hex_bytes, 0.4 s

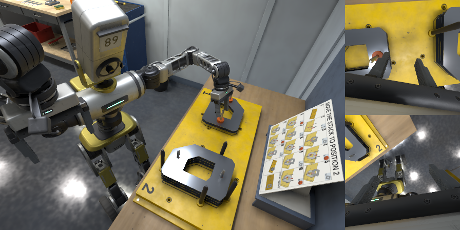R -224 348 260, 0 100 0, -74 0 -68, 110. L 268 634 676, 20 95 -23, -70 -2 -71, 56. Base. Camera 814, 3 70 71, 100 -4 0

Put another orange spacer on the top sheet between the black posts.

8008008008008008000006524BB8887B295C95E7C7800800800
